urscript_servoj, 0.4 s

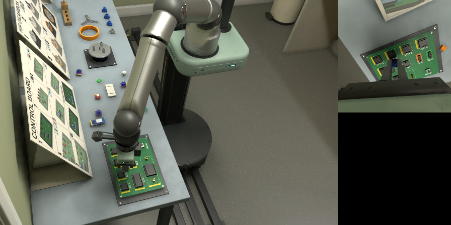R joints 51 55 15 70 -14 57 -108, 516 -442 62, 0 0 -100, -96 28 0, 13. Torso joints 530. Base. Camera 1128 -618 1087, -59 29 -76, 31 94 11
servoj([0.8887, 0.9561, 0.2571, 1.2166, -0.2518, 1.0014, -1.8847])
rq_move(225)
set_torso([0.530])
set_base([0.000, 0.000, 0.0000])

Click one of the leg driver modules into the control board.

servoj([0.8492, 1.1121, 0.3112, 0.9375, -0.3159, 1.1292, -2.1411])
rq_move(254)
